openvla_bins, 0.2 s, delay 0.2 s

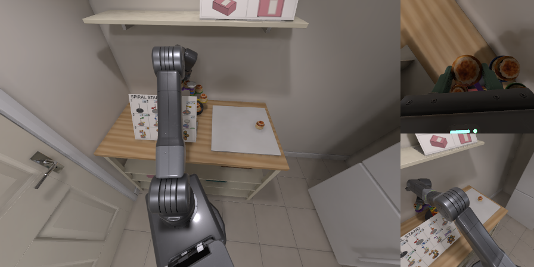R -148 -363 962, -41 33 85, 58 -62 52, 53. Base. Head -24 50. Camera 1578, 0 -64 -77

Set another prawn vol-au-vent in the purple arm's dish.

128 130 130 128 128 128 119 128 128 128 128 128
